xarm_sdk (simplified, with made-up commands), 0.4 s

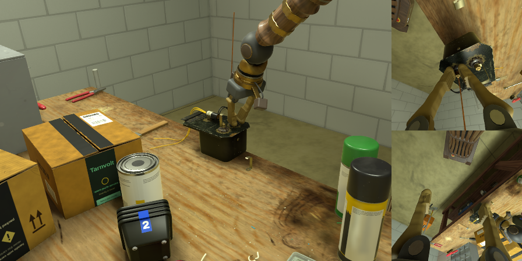R 362 22 379, 0 0 -100, 0 100 0, 100. L 559 293 100, 29 -21 -93, 59 81 0, 9. Camera 322 1119 468, 36 -83 -42, -93 -37 -6
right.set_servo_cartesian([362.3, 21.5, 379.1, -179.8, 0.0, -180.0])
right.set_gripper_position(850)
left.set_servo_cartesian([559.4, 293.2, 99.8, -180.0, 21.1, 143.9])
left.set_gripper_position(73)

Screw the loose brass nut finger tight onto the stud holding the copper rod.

right.set_servo_cartesian([362.8, 21.3, 378.7, -179.9, 0.0, -180.0])
left.set_servo_cartesian([559.7, 293.0, 99.3, -180.2, 21.2, 143.8])
left.set_gripper_position(125)
